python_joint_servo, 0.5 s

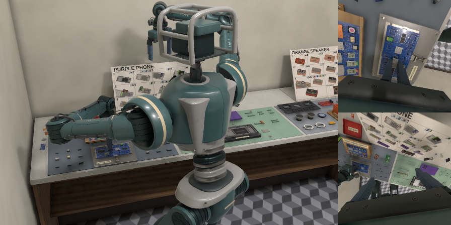R joints 138 43 -116 90 -56 99 -138, 447 -239 377, 0 0 -100, 0 -100 0, 110. L joints 75 33 -91 104 76 -84 -47, 424 103 44, 0 0 -100, -88 48 0, 14. Torso joints 384. Base. Camera -716 888 953, 61 -63 -48, -71 -70 1
right.servo_j([2.406, 0.742, -2.027, 1.576, -0.984, 1.723, -2.403])
right.gripper.move(0.110)
left.servo_j([1.314, 0.570, -1.591, 1.807, 1.325, -1.473, -0.816])
left.gripper.move(0.014)
torso.move(0.384)
base.move(0.000, 0.000, 0.000)

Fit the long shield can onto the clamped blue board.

left.servo_j([1.305, 0.564, -1.597, 1.797, 1.316, -1.465, -0.832])
left.gripper.move(0.011)
